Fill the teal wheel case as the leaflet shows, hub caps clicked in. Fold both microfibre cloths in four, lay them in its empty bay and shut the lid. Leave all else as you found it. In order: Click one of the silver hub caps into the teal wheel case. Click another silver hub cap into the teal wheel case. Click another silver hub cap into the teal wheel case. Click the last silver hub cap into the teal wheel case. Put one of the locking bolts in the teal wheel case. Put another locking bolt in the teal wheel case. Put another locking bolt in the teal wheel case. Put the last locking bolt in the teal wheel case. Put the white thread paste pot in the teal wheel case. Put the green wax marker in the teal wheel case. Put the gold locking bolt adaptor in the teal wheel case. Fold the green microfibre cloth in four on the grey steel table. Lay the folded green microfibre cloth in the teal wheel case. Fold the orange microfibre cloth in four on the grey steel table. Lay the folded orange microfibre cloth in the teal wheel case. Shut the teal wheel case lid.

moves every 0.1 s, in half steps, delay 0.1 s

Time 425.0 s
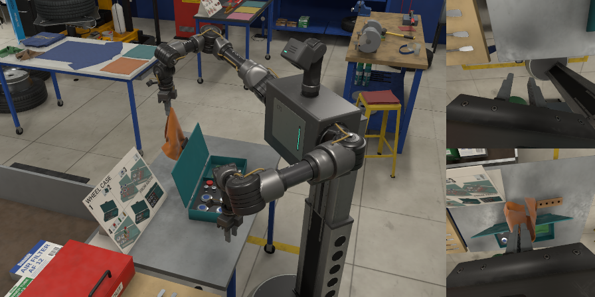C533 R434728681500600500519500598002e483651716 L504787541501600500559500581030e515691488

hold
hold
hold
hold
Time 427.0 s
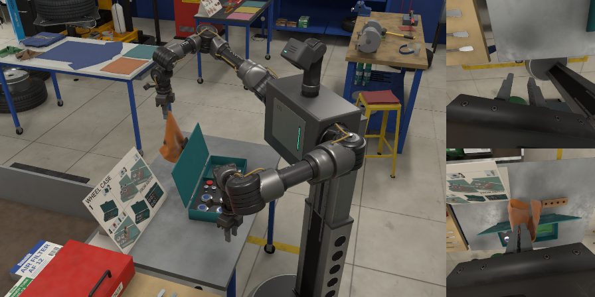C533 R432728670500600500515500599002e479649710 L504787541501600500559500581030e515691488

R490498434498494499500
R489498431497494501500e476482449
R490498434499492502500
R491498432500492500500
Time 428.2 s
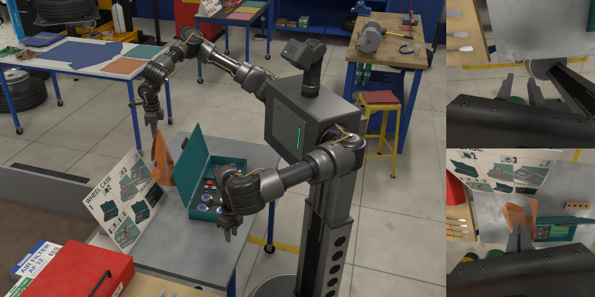C533 R425727629500600500500500600002e464642676 L504787541501600500559500581030e515691488

R502502432500492500500
R506502434500492500500
R512502435500488500500
R516504436499486502500
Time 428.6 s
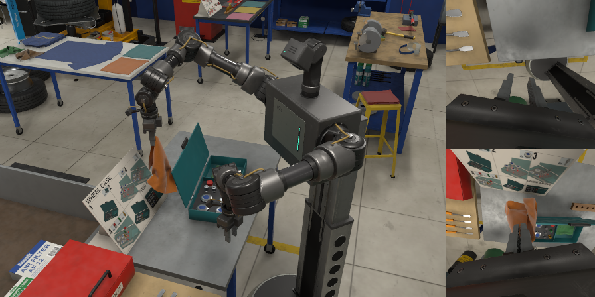C533 R426728614500600500494500600002e462641664 L504787541501600500559500581030e515691488

R523506437499484502500
R529506438498482499500
R532506440498482499500
R536508442500482500500
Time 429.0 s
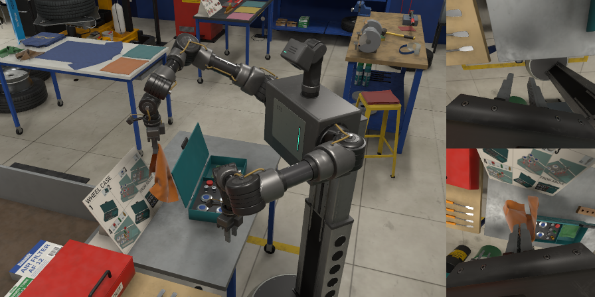C533 R431729601500600500482500598002e461641655 L504787541501600500559500581030e515691488

R540510447500482500500
R542510448500482500500e505494459
R542510448500482500500
R543508446500482500500
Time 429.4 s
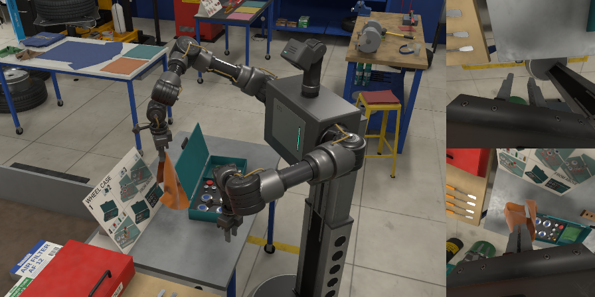C533 R439731590500600500470500595002e461641646 L504787541501600500559500581030e515691488

R540510447498484499500
R540510447498484499500
R540510451500484500500
R538508455500484500500
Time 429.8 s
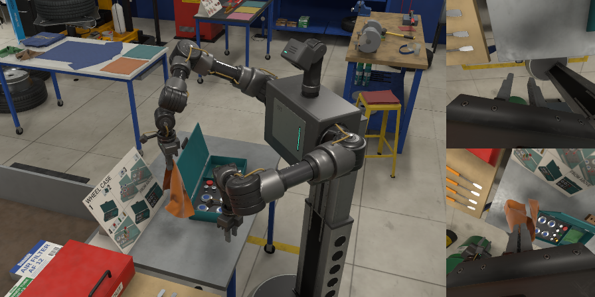C533 R447733579500600500459500591002e462642637 L504787541501600500559500581030e515691488

R530506464500488500500
R519504474500492500500
R510502487
hold
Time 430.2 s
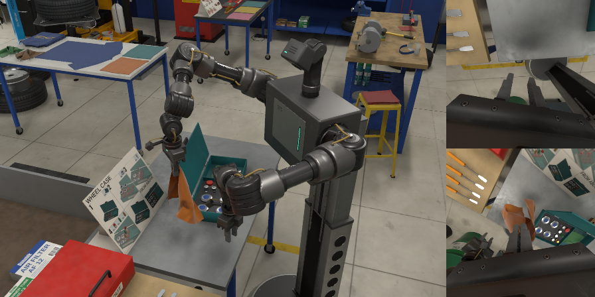C533 R452734572500600500452500588002e463642630 L504787541501600500559500581030e515691488

hold
hold
hold
hold
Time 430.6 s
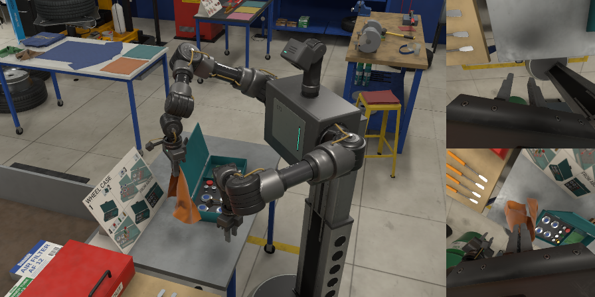C533 R452734572500600500452500588002e463642630 L504787541501600500559500581030e515691488

hold
hold
hold
hold
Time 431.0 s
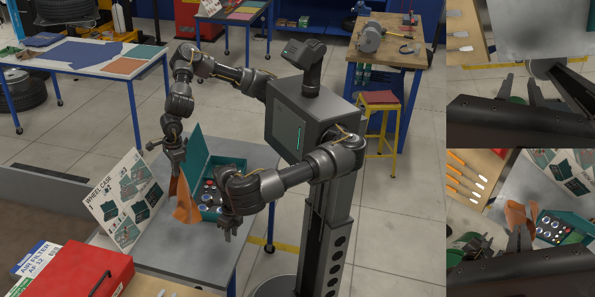C533 R452734572500600500452500588002e463642630 L504787541501600500559500581030e515691488

hold
hold
hold
hold
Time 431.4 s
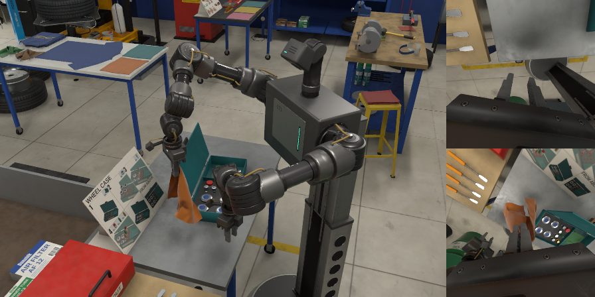C533 R452734572500600500452500588002e463642630 L504787541501600500559500581030e515691488

hold
hold
hold
hold
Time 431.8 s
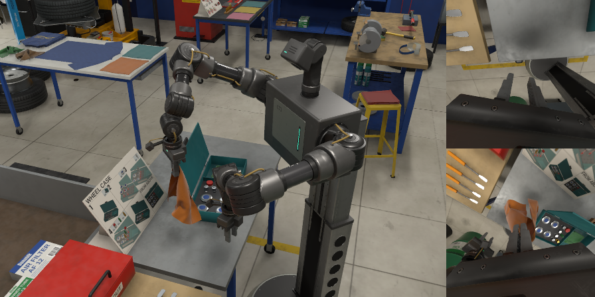C533 R452734572500600500452500588002e463642630 L504787541501600500559500581030e515691488

hold
hold
hold
hold
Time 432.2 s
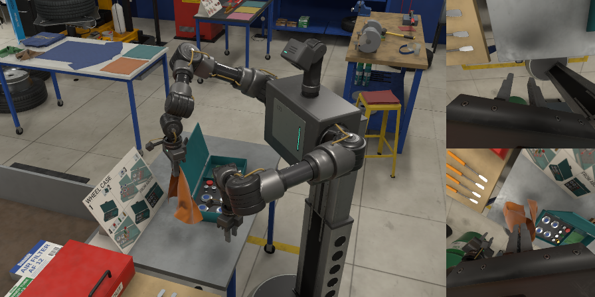C533 R452734572500600500452500588002e463642630 L504787541501600500559500581030e515691488

hold
hold
hold
hold
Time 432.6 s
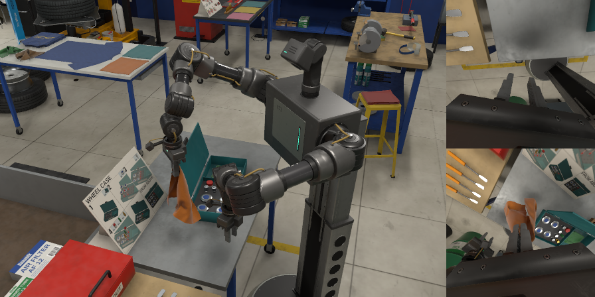C533 R452734572500600500452500588002e463642630 L504787541501600500559500581030e515691488

hold
hold
hold
hold
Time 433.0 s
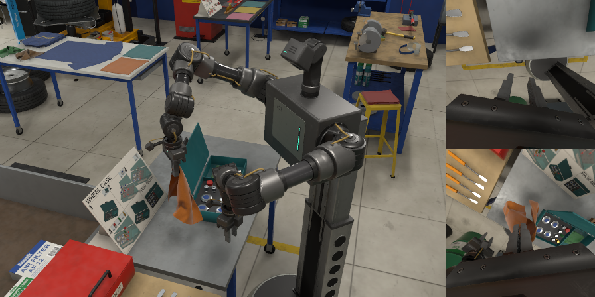C533 R452734572500600500452500588002e463642630 L504787541501600500559500581030e515691488

hold
hold
hold
hold
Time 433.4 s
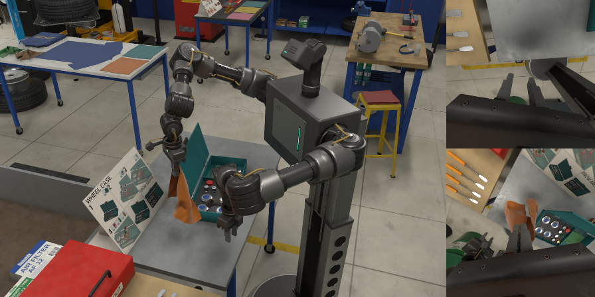C533 R452734572500600500452500588002e463642630 L504787541501600500559500581030e515691488

hold
hold
hold
hold
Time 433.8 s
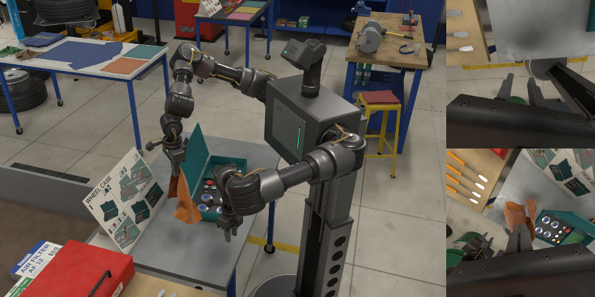C533 R452734572500600500452500588002e463642630 L504787541501600500559500581030e515691488

R490502497500502500500 L489498491500508500500
R480504495500506500500 L479498481500518500500
R467506493500512500500 L465498468500526500500
R461508491500514500500 L456498463500532500503
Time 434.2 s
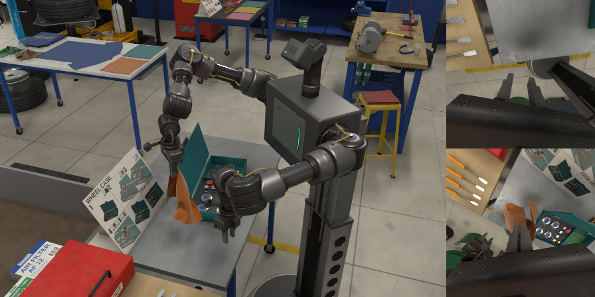C533 R450735571500600500455500589002e463643629 L501786539501600500566500575030e515690487

R458508489500516500500 L452496459500536500500
R458508489500516500500 L454496460500538500500
R457508491499516502500 L454494460502538501500
R457510491499516502500 L453494461502538501500e501480494
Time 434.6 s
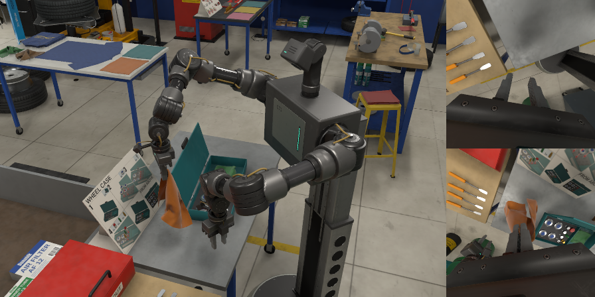C533 R441737569501600500465500594002e462647626 L491786530501600500583499556033e517687485

R458510489502516501500 L453496461499536502500
R458508489502516501500 L453496461499536502500
R459508490500516500500 L456496461500536500503
R464508491499514502500 L461496464500532500500
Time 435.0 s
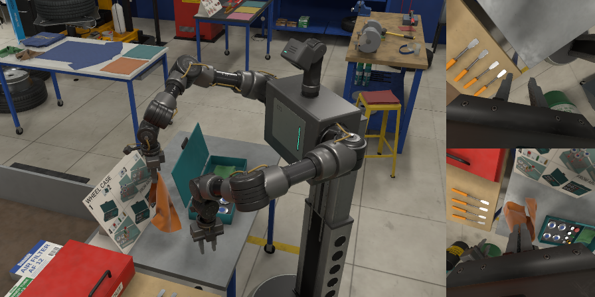C533 R432738567500600500476500597002e463651620 L481785522500600500595500532033e517684484

R472506493499512502500 L468496475501524503500
R479502497500508500500 L478498483499518502500
R491500499500504500500 L490498490
L497498498
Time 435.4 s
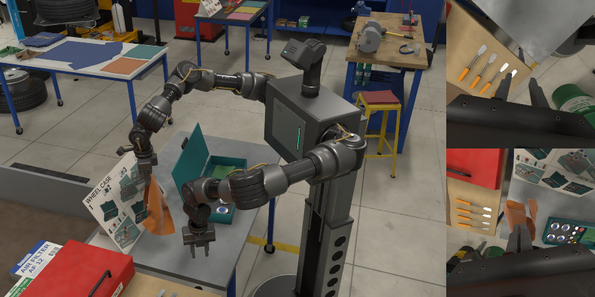C533 R426740566500600500483500599002e463654616 L475784517500600500599500516036e517683485

R500500500
R502500501
R511506502
R521512503
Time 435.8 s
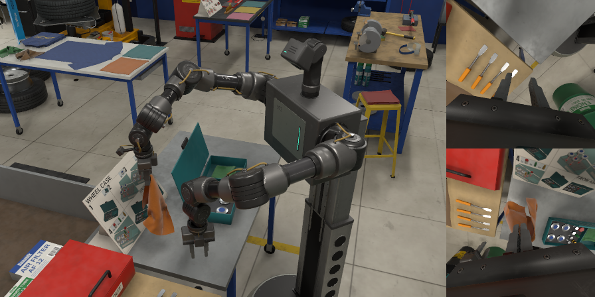C533 R426740566500600500484500599002e463654616 L475784517500600500599500516036e516683485

R534520506
R543522509e490496525
R548526509
R546528508
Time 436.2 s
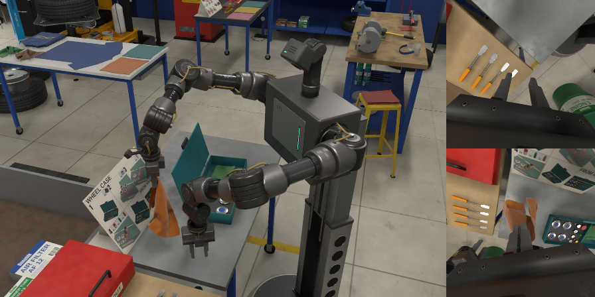C533 R434744567499600500483500599002e461654620 L475784517500600500599500516036e516683485

R544532507
R540534507
R539538509
R535536507 L500500500
